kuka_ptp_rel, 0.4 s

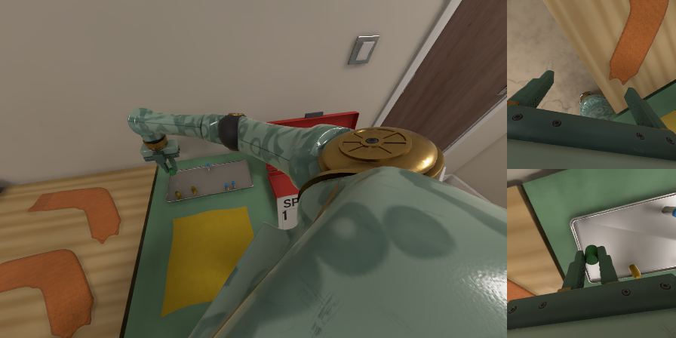R joints 75 24 -65 49 98 -106 100, 624 -262 871, 1 0 -100, -70 -71 0, 20. L joints 67 59 -65 123 98 -109 94, 455 261 949, 26 0 -97, 0 -100 0, 110. Torso joints 326. Base. Head -57 48. Camera 114 -66 1360, 36 -56 -74, -84 -54 0

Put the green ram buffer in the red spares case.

R: PTP_REL {A1 -5.64, A2 18.28, A3 0.09, A4 29.98, A5 6.42, A6 -4.59, A7 12.59}
R: GRIP(0.1)
L: PTP_REL {A1 -0.06, A2 0.07, A3 0.05, A4 -0.03, A5 -0.03, A6 0.10, A7 -0.13}
